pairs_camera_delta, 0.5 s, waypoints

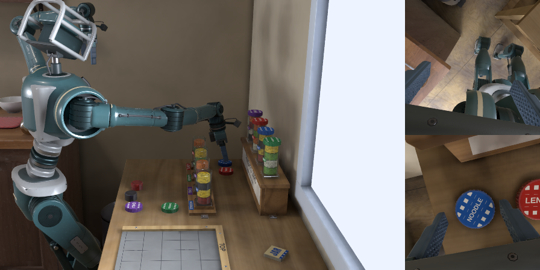R 95 86 2077, 23 92 32, 6 32 -95, 72. L -493 -327 2111, -2 95 31, 52 27 -81, 110. Base. Camera 761, 2 -95 -31

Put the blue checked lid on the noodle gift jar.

R: position x=-2 y=+24 z=+5
